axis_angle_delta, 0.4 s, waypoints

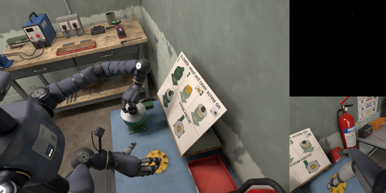R 532 -134 203, 60 52 -60, 67 -74 3, 96, tips 15 -12 123, 21 106 124, 4 106 125, -13 107 122, -28 104 102. L 500 163 154, 0 0 -100, 82 57 0, 64, tips 15 -7 124, 24 -86 125, 6 -86 125, -10 -40 66, -22 -39 59. Base. Camera 555 -423 779, 2 71 -70, 98 -15 -12

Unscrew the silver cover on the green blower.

right position: 0.0 0.0 0.0
left position: 0.1 -0.1 -2.5; rotation: 0.00 0.00 -1.00 14.7; gripper: 5.5; thumb: 0.0 -0.4 0.0; index: 0.0 0.4 0.0; middle: 0.0 0.4 0.0; ring: 0.0 -0.1 0.0; little: 0.1 0.0 0.0
base: 0.0 0.0 0.0
